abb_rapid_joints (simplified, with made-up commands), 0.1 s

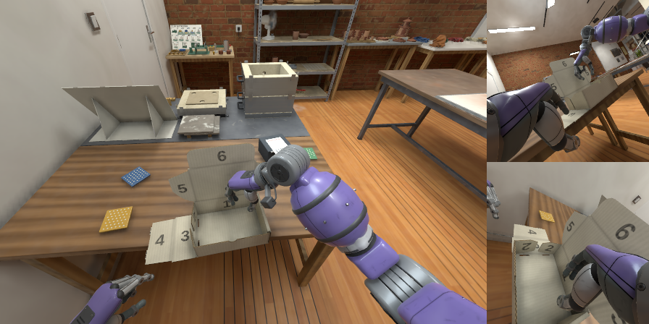R joints 57 20 -34 105 43 -81 -11, 498 -27 858, 0 0 -100, 59 81 0, 38, tips 14 20 124, 23 74 126, 6 74 125, -10 40 66. L joints 62 77 -113 111 75 54 -18, 321 222 776, 50 -46 -74, -67 33 -66, 30, tips 15 -16 124, 15 -77 125, 6 -44 74, -10 -41 66. Torso joints 424. Base. Head -4 42. Camera 173 -6 1312, 74 -6 -67, -8 -100 0
T_ROB_R: MoveAbsJ [56.9,20.2,-33.8,105.5,43.3,-81.0,-10.6], v10, fine, tool0;
T_ROB_R: g_MoveTo 38.4;
T_ROB_R: Set_thumb [14.3,20.3,124.3];
T_ROB_R: Set_index [23.4,73.6,125.8];
T_ROB_R: Set_middle [6.2,73.8,124.9];
T_ROB_R: Set_ring [-9.7,40.0,65.6];
T_ROB_L: MoveAbsJ [61.9,77.0,-112.5,111.1,74.8,54.4,-18.1], v10, fine, tool0;
T_ROB_L: g_MoveTo 30.0;
T_ROB_L: Set_thumb [14.7,-15.7,124.2];
T_ROB_L: Set_index [15.1,-77.5,125.4];
T_ROB_L: Set_middle [6.3,-43.9,74.3];
T_ROB_L: Set_ring [-9.9,-40.6,65.5];
Set_torso [423.5];
Set_base [0.0,0.0,0.0];
Set_head [-4.3,41.7];

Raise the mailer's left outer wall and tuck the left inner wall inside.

T_ROB_R: MoveAbsJ [53.1,17.9,-35.7,102.4,35.1,-75.6,-5.7], v200, fine, tool0;
T_ROB_R: g_MoveTo 38.8;
T_ROB_R: Set_thumb [14.5,20.6,124.3];
T_ROB_R: Set_index [23.9,73.4,125.8];
T_ROB_R: Set_middle [6.2,73.6,124.8];
T_ROB_R: Set_ring [-9.8,40.2,65.1];
T_ROB_L: MoveAbsJ [61.9,77.0,-112.5,111.2,74.8,54.4,-18.1], v10, fine, tool0;
T_ROB_L: g_MoveTo 29.9;
T_ROB_L: Set_thumb [14.9,-15.9,124.2];
T_ROB_L: Set_index [15.1,-77.3,125.4];
T_ROB_L: Set_middle [6.3,-43.9,74.4];
T_ROB_L: Set_ring [-9.9,-40.6,65.6];
